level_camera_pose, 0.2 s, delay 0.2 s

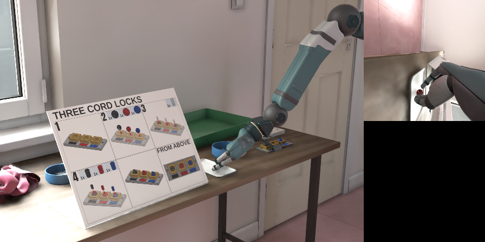R 113 544 1447, -62 70 36, -49 0 -87, 11, tips 15 28 124, 15 65 126, 6 43 75. Base. Camera 563, 0 27 96, 100 0 0
R528636612438570536451500413011t500500500i500500500m500500500 B500500500

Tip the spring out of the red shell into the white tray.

R528636612438570536451500413009t500502500i500497500m500500499
